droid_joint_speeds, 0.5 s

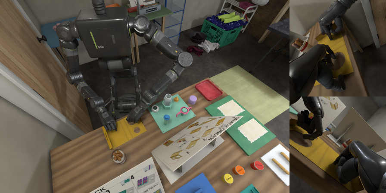R joints 11 18 -43 93 -11 -18 29, 474 3 10, 52 28 -81, 66 47 59, 0, tips 21 44 80, 17 48 125, 6 43 75, -10 40 67, -22 38 60. L joints 45 51 -79 103 60 -31 -5, 402 131 3, 5 -8 -100, -54 84 -10, 33, tips 15 -13 109, 16 -79 109, 6 -44 74, -10 -40 66, -21 -39 60. Torso joints 359. Base. Camera 811 208 830, -58 0 -81, 6 100 -4

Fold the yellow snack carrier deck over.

[0.00, 0.00, 0.00, 0.00, 0.00, 0.00, 0.00, 1.00, 0.000, 0.000, 0.000, 0.000, 0.000, -0.002, 0.000, 0.000, 0.000, 0.000, 0.000, 0.000, 0.000, 0.000, 0.000, 0.07, 0.07, 0.07, 0.16, 0.13, 0.05, -0.05, 0.67, 0.000, 0.000, 0.000, 0.000, 0.000, 0.000, 0.000, 0.000, 0.000, 0.000, 0.000, 0.000, 0.000, 0.000, 0.000, 0.000, 0.000, 0.000, 0.000]
